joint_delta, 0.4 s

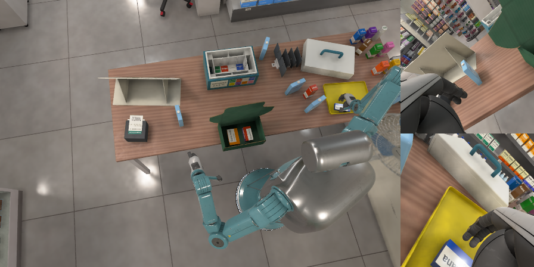R joints -29 118 -55 118 151 45 2, 208 -590 812, -1 0 -100, 68 -73 0, 57, tips 15 11 124, 21 83 126, 4 83 126. L joints 6 47 21 131 58 -88 6, 418 361 981, 8 -3 -100, -96 26 -8, 96, tips 15 12 123, 21 -106 124, 4 -106 125. Torso joints 302. Base. Camera 221 487 2278, 23 -18 -96, -60 -80 0

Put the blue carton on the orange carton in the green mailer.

R488476520484509501480501t500500500i500500500m500500500 Lt500500500i500500500m500500500 B500500500
